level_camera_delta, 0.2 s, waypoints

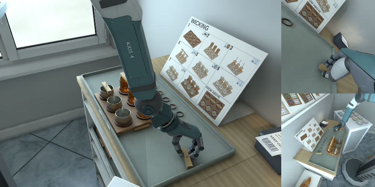R 140 600 516, 4 99 -12, 99 -3 10, 11, tips 15 34 123, 21 59 125, 4 61 125. Camera 627, 0 58 81, 100 0 0

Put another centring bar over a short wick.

R498476501500500500489t501513496i499492497m500495498
